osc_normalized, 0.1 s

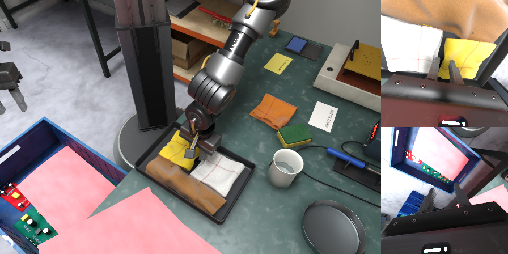R 334 -383 209, 11 0 -99, 4 100 0, 45. L 472 94 40, -5 -5 -100, -72 -69 7, 24. Base. Camera 898 -17 741, -60 13 -79, 21 98 0

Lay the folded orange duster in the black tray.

[0.000, 0.000, 0.000, 0.000, 0.000, 0.000, 0.18, 0.007, 0.008, 0.025, 0.007, -0.002, 0.006, 0.57, 0.000, 0.000, 0.000]
